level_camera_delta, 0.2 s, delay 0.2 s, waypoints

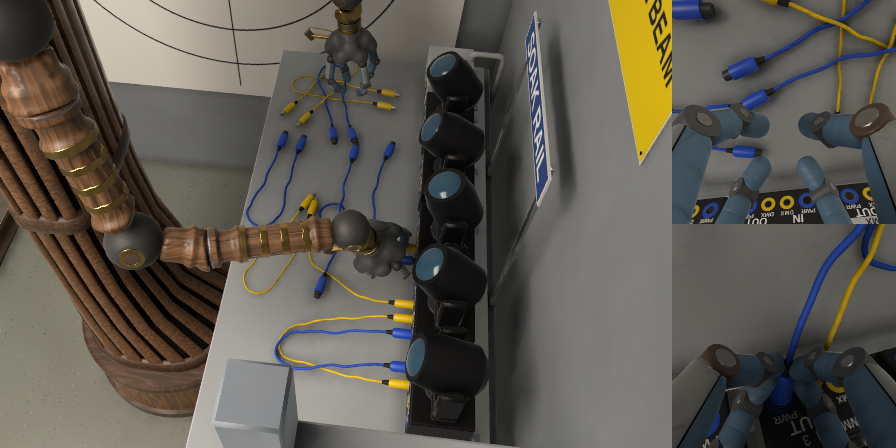R 160 1321 812, 41 86 30, 66 -50 56, 11, tips 0 -12 176, 13 7 175, 5 20 175, -14 -9 172. L 66 1233 1309, 9 100 -3, -48 7 88, 43, tips 0 32 179, 31 0 178, 0 -31 178, -31 0 179. Base. Camera 1391, 1 82 57, 100 -2 0

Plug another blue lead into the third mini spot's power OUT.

R516491493500501498489t500529478i463493468m494462470r530509475 L501500499500499500499t500500500i500500500m500500500r499500500 B500500500
